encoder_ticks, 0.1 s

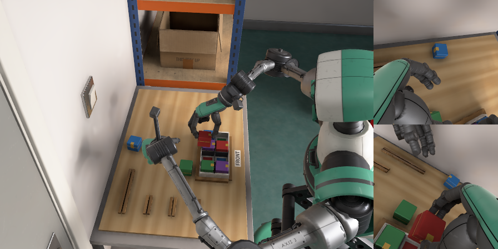R joints 86 51 -62 129 60 -82 67, 477 -65 148, 1 21 -98, 99 16 4, 40, tips 15 17 124, 24 71 126, 7 71 125, -10 43 56, -22 42 51. L joints 91 43 -65 91 96 -66 71, 580 35 185, -31 -77 -56, -89 3 45, 60, tips 15 -9 125, 24 -84 126, 7 -84 125, -10 -40 66, -22 -39 59. Torso joints 180. Base. Camera 345 778 1016, 16 -70 -70, -97 -23 1
3024,2627,1343,3514,2733,1120,2815,40,15,17,124,24,71,126,7,71,125,-10,43,56,-22,42,51,3079,2532,1311,3083,3146,1296,2857,60,15,-9,125,24,-84,126,7,-84,125,-10,-40,66,-22,-39,59,180,0,0,2048

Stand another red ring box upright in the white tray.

3039,2563,1263,3527,2656,1003,2835,25,16,29,122,23,64,124,6,65,123,-11,42,56,-21,41,51,3137,2520,1272,3130,3018,1266,2784,60,15,-8,125,24,-84,126,7,-84,125,-10,-40,66,-21,-39,59,180,0,0,2048
